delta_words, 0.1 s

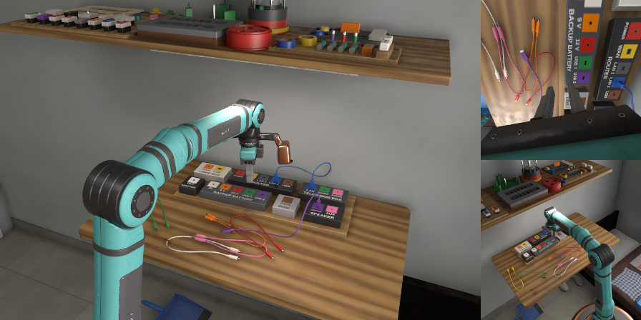R 37 704 1178, 4 100 -1, 14 0 99, 26. Base. Camera 864, 0 48 88, 100 -1 0

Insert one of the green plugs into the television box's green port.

R left 65 up 1 near 6 ccw 27 tipleft 1 B500500500
